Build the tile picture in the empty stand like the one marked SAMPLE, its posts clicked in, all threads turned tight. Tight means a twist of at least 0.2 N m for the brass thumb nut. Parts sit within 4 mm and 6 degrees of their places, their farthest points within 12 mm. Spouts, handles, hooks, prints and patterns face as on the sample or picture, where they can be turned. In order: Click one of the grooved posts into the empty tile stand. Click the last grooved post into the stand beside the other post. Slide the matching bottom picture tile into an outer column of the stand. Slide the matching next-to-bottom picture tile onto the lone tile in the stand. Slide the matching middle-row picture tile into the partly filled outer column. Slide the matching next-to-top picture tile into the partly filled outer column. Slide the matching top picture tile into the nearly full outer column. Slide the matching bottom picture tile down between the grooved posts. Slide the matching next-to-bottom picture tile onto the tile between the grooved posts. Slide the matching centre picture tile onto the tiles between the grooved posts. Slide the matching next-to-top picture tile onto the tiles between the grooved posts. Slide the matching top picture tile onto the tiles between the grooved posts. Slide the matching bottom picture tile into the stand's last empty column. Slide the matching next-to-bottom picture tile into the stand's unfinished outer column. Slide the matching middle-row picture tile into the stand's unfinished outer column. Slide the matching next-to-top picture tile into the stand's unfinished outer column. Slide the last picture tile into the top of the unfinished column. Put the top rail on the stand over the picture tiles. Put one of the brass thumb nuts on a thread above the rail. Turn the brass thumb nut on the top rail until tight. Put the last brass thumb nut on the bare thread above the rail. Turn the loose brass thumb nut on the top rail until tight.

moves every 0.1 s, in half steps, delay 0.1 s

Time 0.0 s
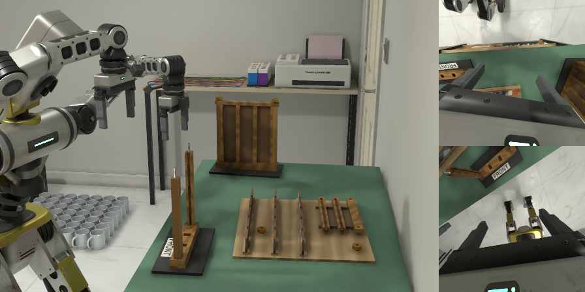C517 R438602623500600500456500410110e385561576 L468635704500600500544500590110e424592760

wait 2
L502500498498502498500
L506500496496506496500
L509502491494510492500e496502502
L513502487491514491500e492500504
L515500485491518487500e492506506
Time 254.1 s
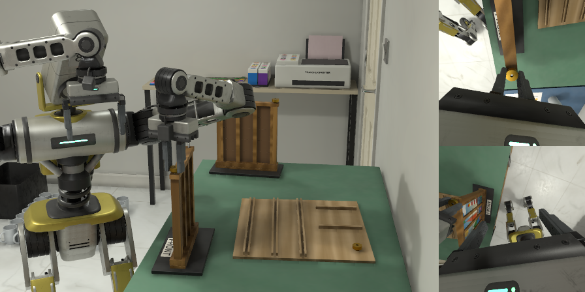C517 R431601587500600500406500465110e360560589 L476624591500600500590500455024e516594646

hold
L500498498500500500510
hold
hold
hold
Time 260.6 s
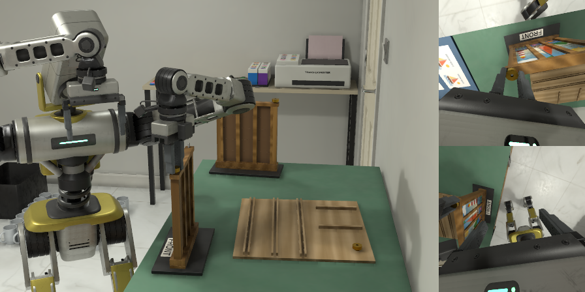C517 R431601587500600500406500465110e360560589 L476624591500600500561500579025e516591647

L498498498500610500500e498494500
L498498498500610500500
L498498498500610498500e500504496
L500498500500610500500
L500498500500602500500
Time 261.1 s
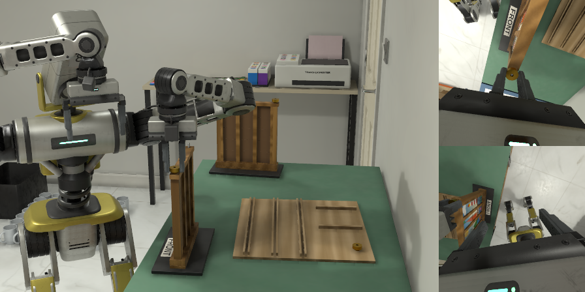C517 R431601587500600500406500465110e360560589 L476624591501600500599499488024e516592646

L500498500500564500500
hold
L500498500500504500500
hold
hold
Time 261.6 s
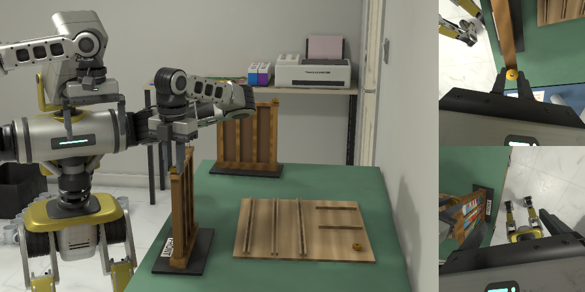C517 R431601587500600500406500465110e360561589 L476624591500600500587500451023e516594645

L500498500500500500510
hold
hold
hold
L500502500500492500500
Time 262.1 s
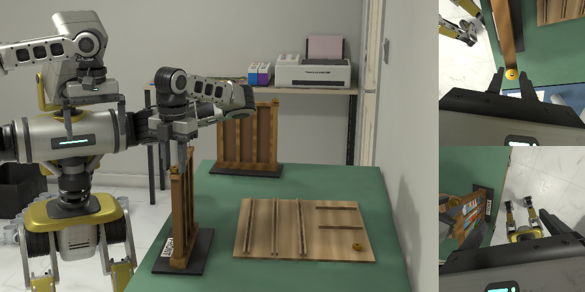C517 R431601587500600500406500465110e360560589 L476624591500600500587500451033e516594645

L500502500500454500500e498488506
L500500500500414500500
L500498502500394500500
L500500500500390500500e497484508
L500500500500390500500
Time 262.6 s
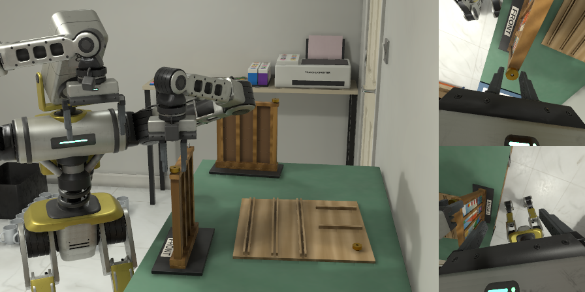C517 R431601587500600500406500465110e360560589 L476624591501600500599499513033e516592646

L500500500500390500500
L500500500500390500500e497484510
L500500500498390500500
L500500500498390500500
L500500500500392502500e495484510
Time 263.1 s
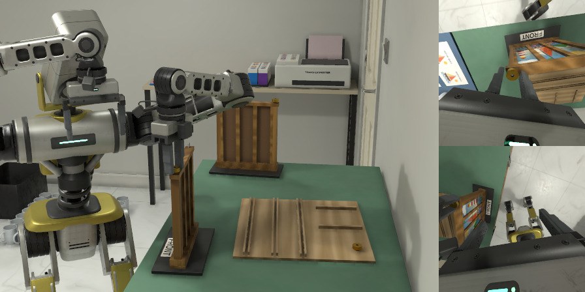C517 R431601587500600500406500465110e360560589 L476624591501600500540500592033e514587649

L500500500500392502500
L500500500498390500500
L500500500500390498500e493482508
L500500500500390500500
L500500500500390500500
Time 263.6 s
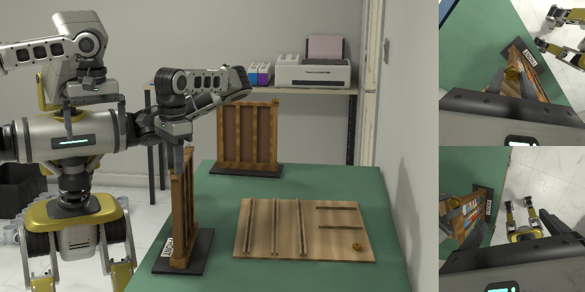C517 R431601587500600500406500465110e360560589 L476624591501600500442500581033e513583651

L500500500500390500500e491480511
L500500500498392500500
L500498500498392500500
L500500500500390500500e489478509
L500500500500390500500
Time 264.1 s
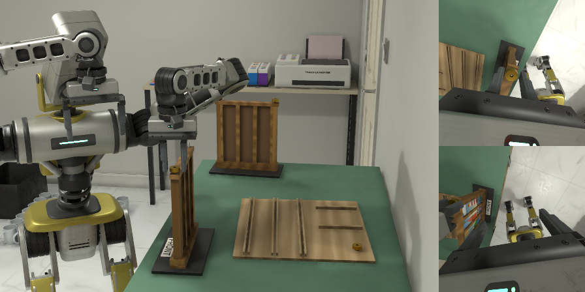C517 R431601587500600500406500465110e360561589 L476624591500600500400500492033e511579653

L500500500500390500500
L500500500500390500500e485478509
L500500500500390500500e490486505
L498498500500392500500
L500500500498392500500e502500500
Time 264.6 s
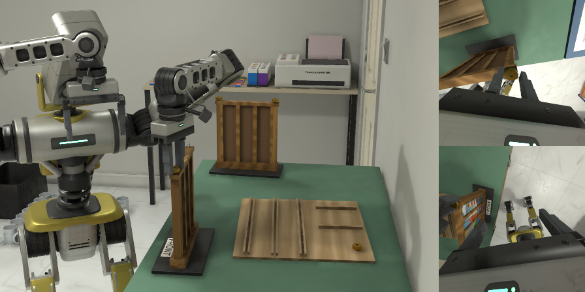C517 R431601587500600500406500465110e360560589 L476624591500600500455500411033e507573655

L500500500498390500500
L502502500500390500500e500502500
L500500500500398500500
L500500500500436500500
L500498500500476500500
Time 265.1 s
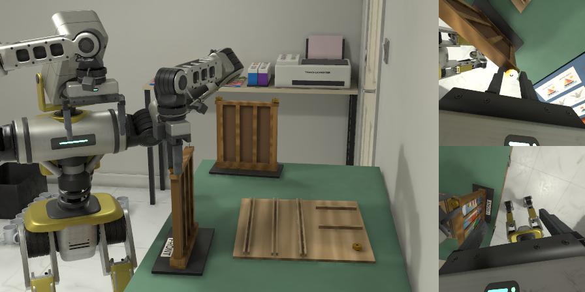C517 R431601587500600500406500465110e360561589 L476624591500600500548499412033e507572656

hold
L500500500500500500467
L500500500500502500500
hold
hold
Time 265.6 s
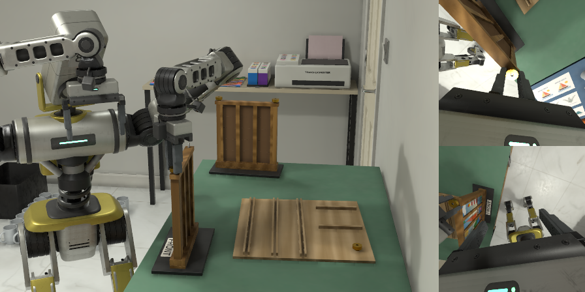C517 R431601587500600500406500465110e360561589 L476624591500600500552500414025e506572656

L500500500500508500500
L500500500500544500500
L500500500500584500500
L502500498500604500500
L502500498500608500500
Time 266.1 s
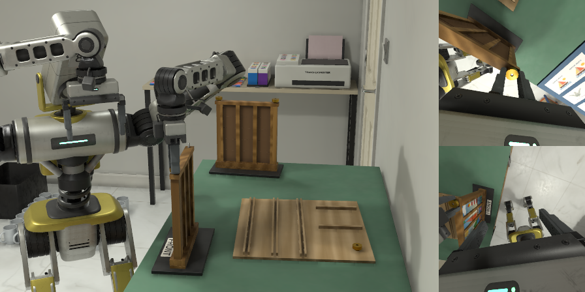C517 R431601587500600500406500465110e360561589 L476624591500600500512500401025e508574655

L502500498500608500500
L502500498500608500500e509516491
L502500498500606498500
L500500498500606498500
L500500496500608500500
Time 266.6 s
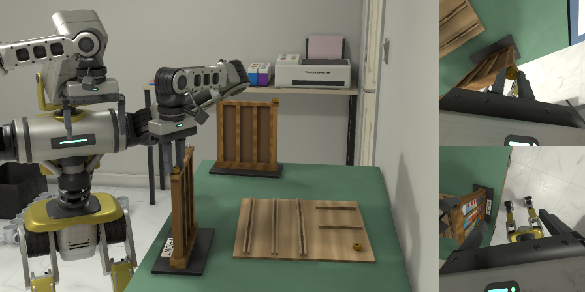C517 R431601587500600500406500465110e360560589 L476624591500600500429500430025e512580653

L500500496500608500500e505516490
L500500496500608500500
L500500496500608500500
L500500496500608500500e505514492
L500500496500608500500
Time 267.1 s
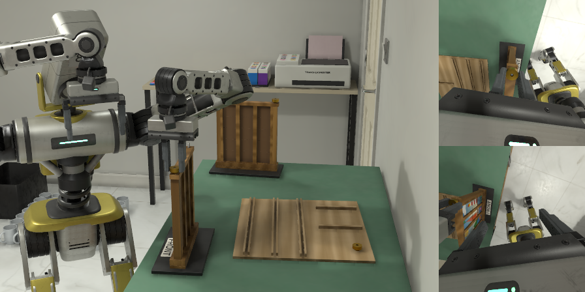C517 R431601587500600500406500465110e360560589 L476624591500600500405500533025e514585650

L498500496500608500500
L498500496500606500500
L498500496500606500500e504512494
L498500496500608502500
L498500498500608502500
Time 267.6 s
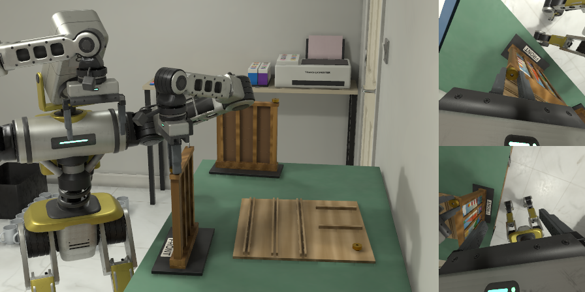C517 R431601587500600500406500465110e360560589 L476624591501600500477500597025e515589648

L498500498500608502500e504514494
L498500498500608500500e500500500
L498500498500608500500e498494502
L498498498500608500500
L498498498500608500500e500500498
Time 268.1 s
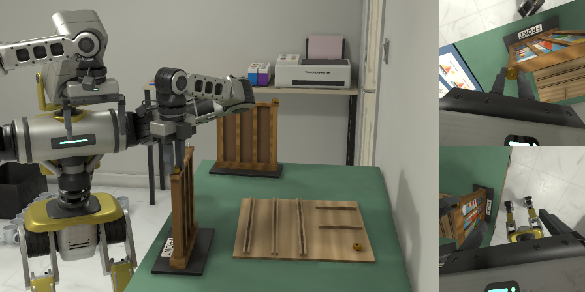C517 R431601587500600500406500465110e360560589 L476624591501600500570500571025e515591647

L498498500500608500500e498496500
L498498500500600500500
L500500500500564500500
L500500498500524500500
hold
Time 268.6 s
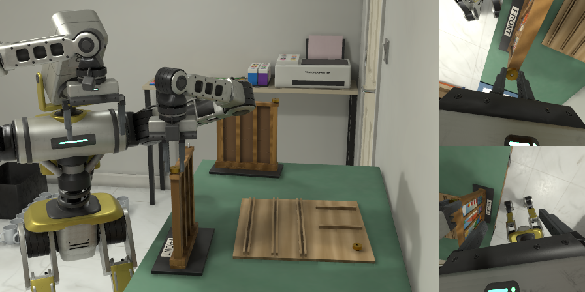C517 R431601587500600500406500465110e360560589 L476624591500600500600500503024e516592647

hold
L500500498500518500500
L500500498500532500500e498498498
L500500500500524500500
hold
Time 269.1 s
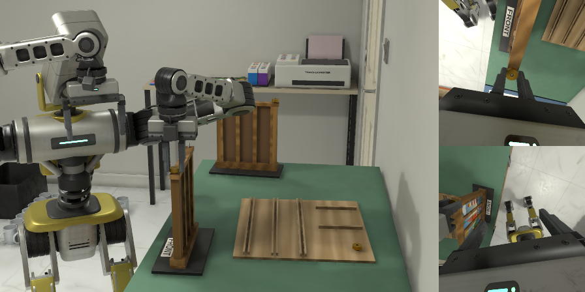C517 R431601587500600500406500465110e360560589 L476624591500600500599500488024e516592646

hold
hold
hold
hold
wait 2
L500502500500520500500
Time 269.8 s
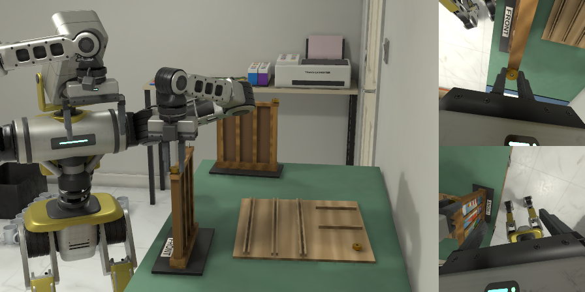C517 R431601587500600500406500465110e360561589 L476624591500600500599500487023e516592647

L500502500500534500500
L500502500500526500500
hold
hold
L500502500500504498512
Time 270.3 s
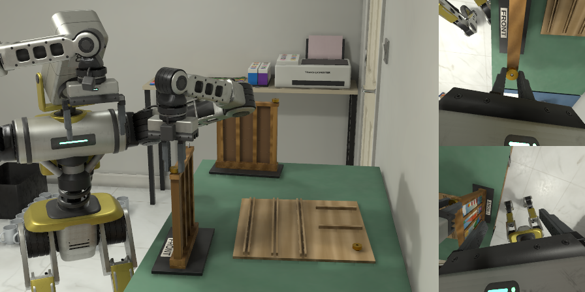C517 R431601587500600500406500465110e360560589 L476624591500600500596500473024e516593646

hold
hold
hold
L500496500
L500476500
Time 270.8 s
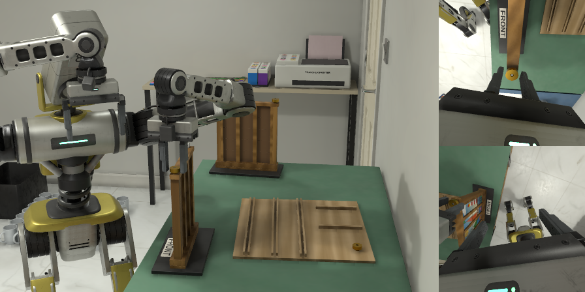C517 R431601587500600500406500465110e360561589 L476625591501600500596499471036e516593646

L506458502500498500500
L532458506500486502497
L565470512498474500500
L585486517496468500500e519506549
L589502516496464500500
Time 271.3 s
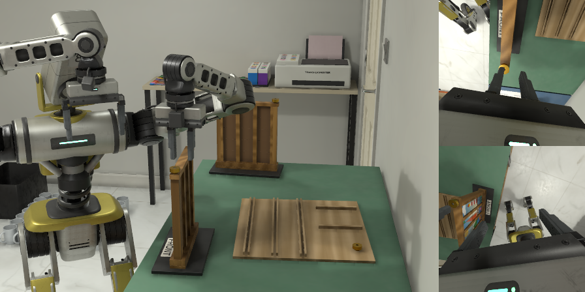C517 R431601587500600500406500465110e360561589 L481617592500600499597500478033e516592649

L589514516496464498500
L587526517496464498500
L585538515496462498500
L583546515496462496500
L581548515496464496500
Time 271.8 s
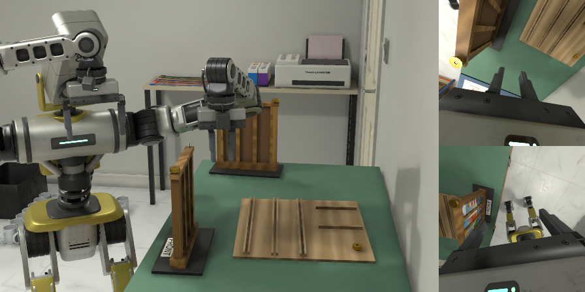C517 R431601587500600500406500465110e360560589 L507621597502600495599499515033e522598662

L581548515496464496500
L581550515498464496500
L581550515498464496500
L581550515496464496500
L581550517496464496500e502514528
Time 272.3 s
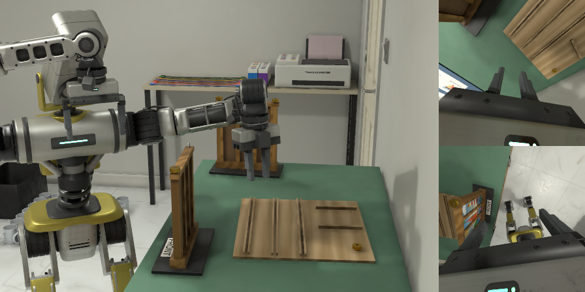C517 R431601587500600500406500465110e360560589 L527633600506600494589497545033e524607671

L581550517496464496500
L581548515496464496500
L579550515496464496500
L581550515496462496500
L581550515496464496500
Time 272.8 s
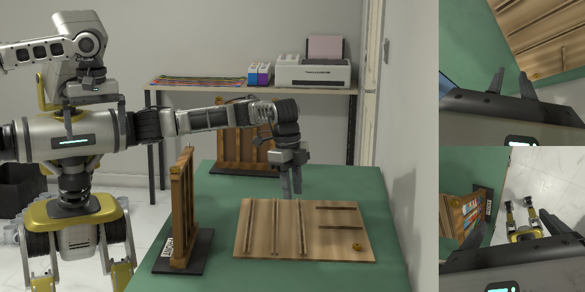C517 R431601587500600500406500465110e360560589 L549647605511599493569497572033e525611676

L581550515498464494500
L579548515498464496500
L579548515496464496500
L581550517496464496500
L579550515496464496500
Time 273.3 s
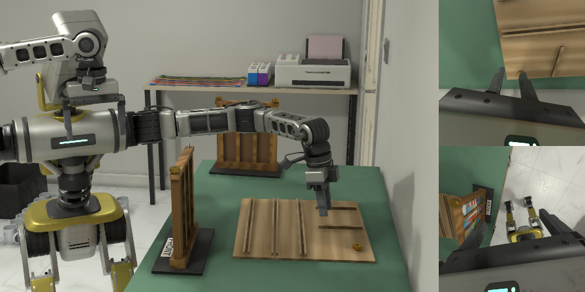C517 R431601587500600500406500465110e360560589 L574662610517598496537498593033e525613672

L573552513496466496500
L565552510498472496500
L542548505498484496500
L520540499
L506524498
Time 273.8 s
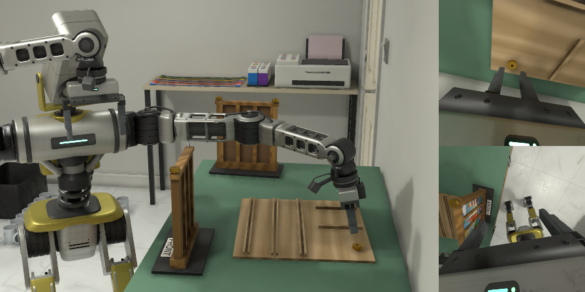C517 R431601587500600500406500465110e360560589 L592676613521598498510500599033e525618660

L500508498500500500500
L500500498
hold
hold
L502520500
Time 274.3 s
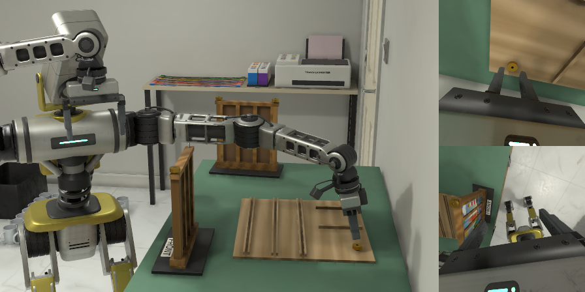C517 R431601587500600500406500465110e360560589 L593679613521598498510500600033e524619658

L506540502
L508546499
L508540499
L504524500
L502522500500500502468
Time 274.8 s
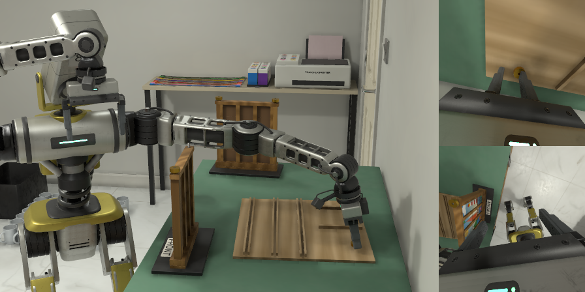C517 R431601587500600500406500465110e360560589 L594686613521598498510500600033e523623654

hold
hold
L500522496
hold
hold
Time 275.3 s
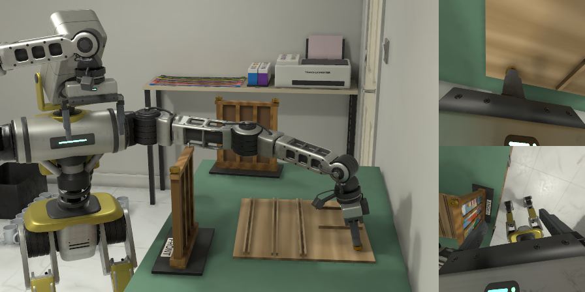C517 R431601587500600500406500465110e360560589 L594686613521598498509500600000e523624653

hold
L498510500
L496498500502502500538
L494486500
L492474502
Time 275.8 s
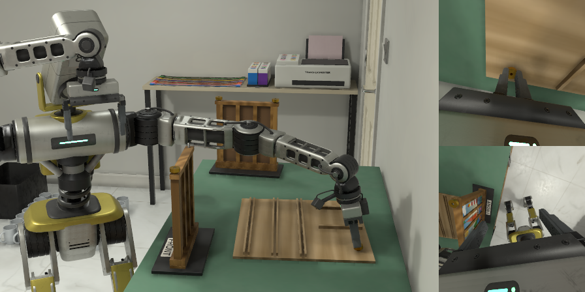C517 R431601587500600500406500465110e360560589 L594686613521598498510500599031e523623655

L492470502
L496476500
L498486500
hold
hold
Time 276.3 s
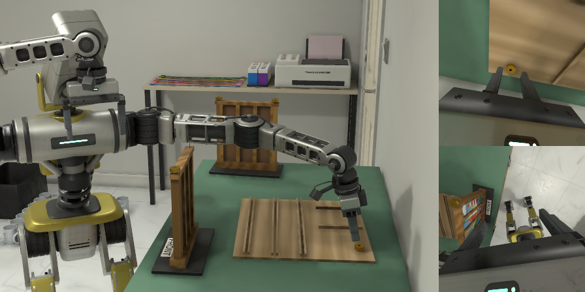C517 R431601587500600500406500465110e360560589 L593680613521598498510500599038e524620659

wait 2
L500500500500500494500
L500502498499500488500
Re500500502 L500502500497500484500e504490538
L500502498497500482500
L500502500499500484500
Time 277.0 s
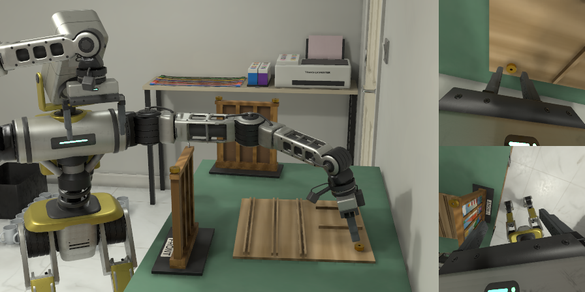C517 R431601587500600500406500465110e360560589 L593680613528596497510500599038e525619664

L498502498499500488500
hold
L500500500500500498500
hold
hold
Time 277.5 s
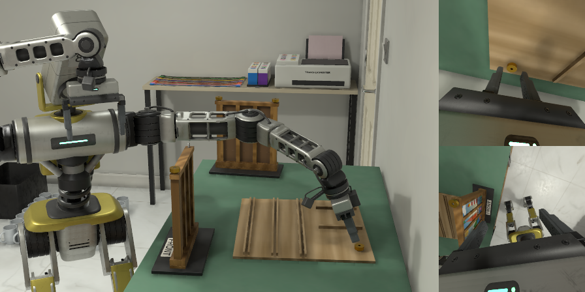C517 R431601587500600500406500465110e360560589 L592681613537593496510500599038e525618669

hold
L506512500
L510524499498500500500
L510528499
L510524499
L508522499
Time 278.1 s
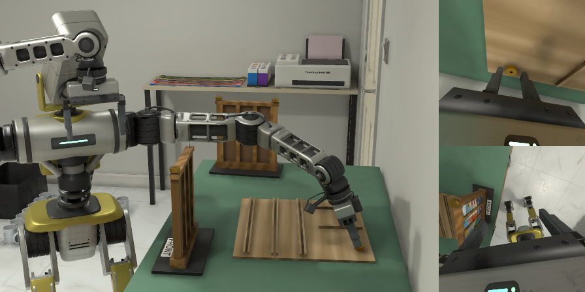C517 R431601587500600500406500465110e360560589 L594685613537593496510501599038e525620667

L508518499
L504512500
hold
hold
hold
L500500500500500498462
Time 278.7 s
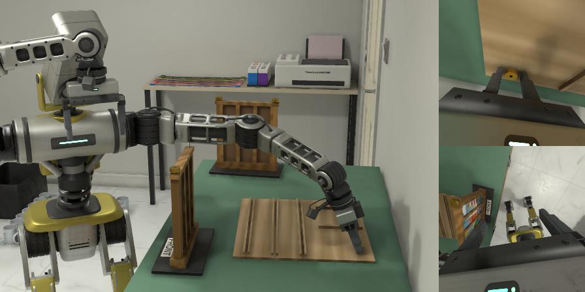C517 R431601587500600500406500465110e360560589 L596688613537593496510501599038e525621665

hold
hold
hold
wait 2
L500476500
L500450500
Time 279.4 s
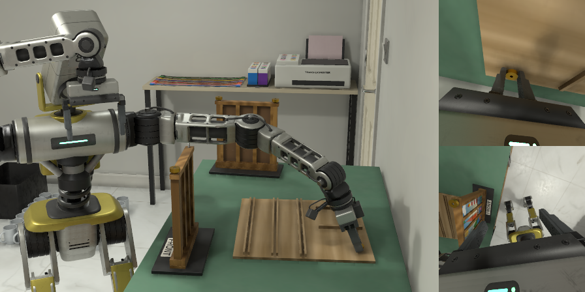C517 R431601587500600500406500465110e360560589 L595688613538592496510500599025e525621665

L492426506500496502500
L483414515500492502500
L458422535502482500500
L435436552502474500500
L424446563500468500500
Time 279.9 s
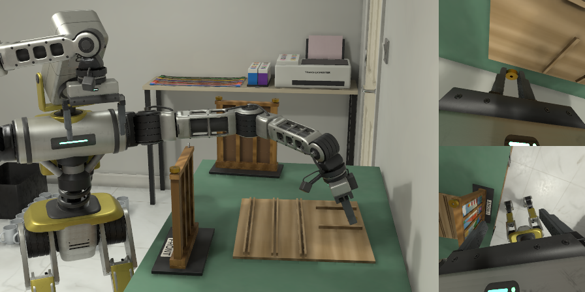C517 R431601587500600500406500465110e360560589 L589668618538593500501500600025e525616674

L422448563500468500500
L422448563500468502500
L422450563502468502500
L420450563502466502500
L424452559502468502500
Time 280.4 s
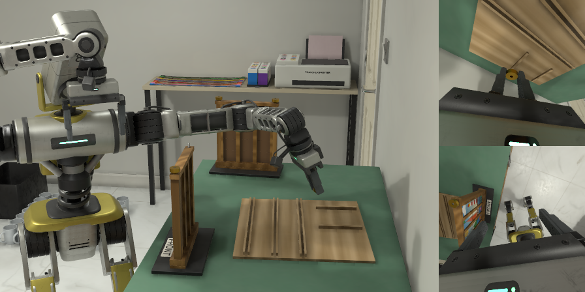C517 R431601587500600500406500465110e360560589 L570655633537592509474501597025e522618694

L447466543500478502500
L469482524500488502500
L481490515502492502500
L483490513502492500500
L483490513500492500500
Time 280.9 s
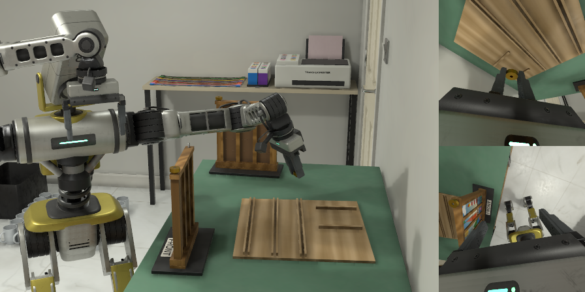C517 R431601587500600500406500465110e360560589 L557647644534593516457500590025e520620700

Re498500500 L483490513500494502500e495488512
Re498500500 L483488513500494502500e493476516
L481488513500492500500e491476517
Re500498498 L481488513500492500500e493478514
Re500502498 L473482522500490500500e487468523
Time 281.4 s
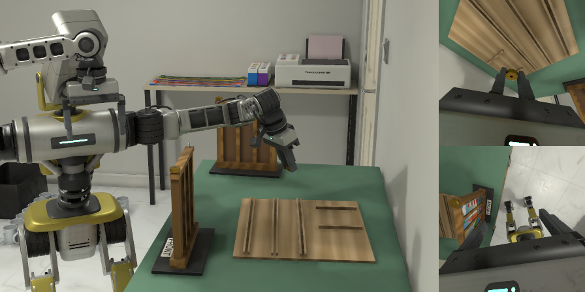C517 R431601587500600500406500465110e360560589 L552643647533593518450501587025e519617703

L462476530500486500500e480460531
L456470533500482500500e478454529
L450464537500480502500e472448532
L437456548500474502500e459438543
L423450557500470500500e445430548
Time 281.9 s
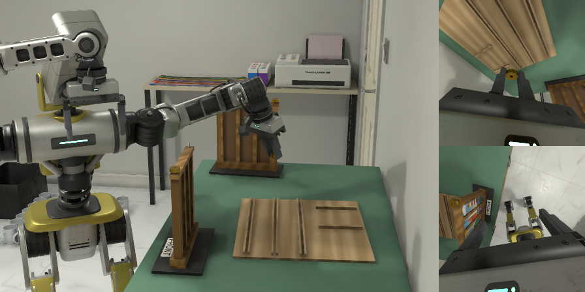C517 R431601587500600500406500465110e360560589 L540636656529593523437500578025e513606711

L415448557500468500500e437430546
L413450550500466502500e428422537
L410456532500462502500e419408521
L404464508500462502500e422406501
L403472482500462502500e447420479
